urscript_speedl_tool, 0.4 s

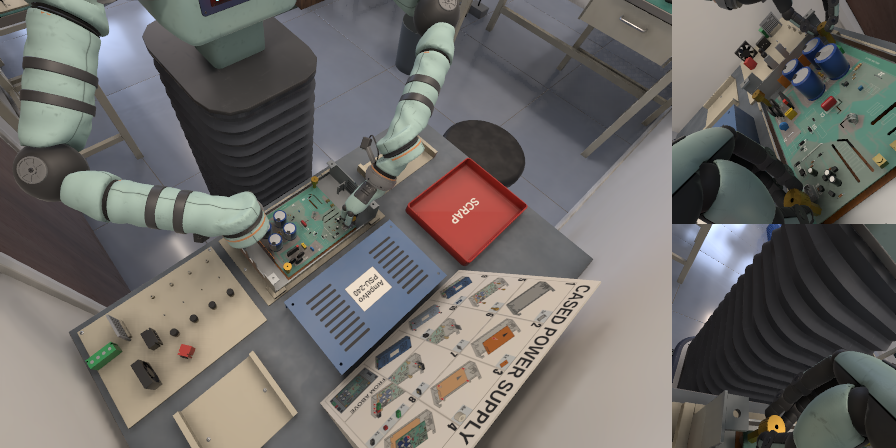R -137 682 369, -1 100 0, -9 0 100, 9, tips 12 28 104, 18 49 105, 4 49 105. L 94 683 387, 1 100 0, 67 -1 75, 9, tips 14 -28 104, 18 -51 106, 3 -47 105. Base. Camera 731, 7 88 48, 100 -8 0

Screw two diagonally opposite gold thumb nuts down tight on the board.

speedl(in_tool([0.001, 0.001, -0.001, -0.01, -0.01, 1.66]), a=5) # right
rq_move(255) # right
set_thumb([0.003, 0.004, -0.001]) # right
set_index([-0.001, -0.004, -0.001]) # right
set_middle([0.000, 0.000, 0.000]) # right
speedl(in_tool([0.002, 0.000, 0.001, 0.02, -0.02, 1.65]), a=5) # left
rq_move(255) # left
set_thumb([0.000, -0.010, -0.002]) # left
set_index([-0.001, 0.008, -0.002]) # left
set_middle([0.000, 0.000, 0.000]) # left
set_base([0.000, 0.000, 0.000])
